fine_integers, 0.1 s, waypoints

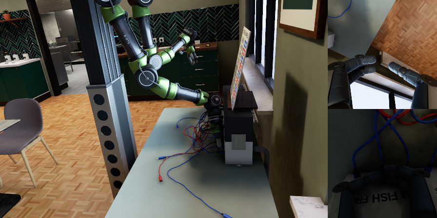R 495 -149 33, 10 11 -99, -8 99 10, 4, tips 0 -11 126, 12 10 130, -12 11 130. L 314 540 321, 15 5 -99, -46 89 -2, 24, tips 0 21 130, 12 -20 130, -12 -20 130. Base. Camera 510 -1214 679, -24 90 -36, 97 21 -11
49474,-14904,3334,-1130,30326,1586,450,0,-1075,12644,1152,1033,12972,-1151,1135,13041,31421,53973,32072,-7143,28962,246,2390,0,2106,12954,1151,-1988,13037,-1152,-2002,13041,0,0,0

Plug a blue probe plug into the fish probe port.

49110,-14939,2967,-1127,30325,1614,0,0,-945,12681,1151,766,12917,-1152,766,12892,31692,53990,31983,-7016,29018,238,2387,0,2135,12964,1151,-1915,13033,-1151,-2025,13037,8,6,-1
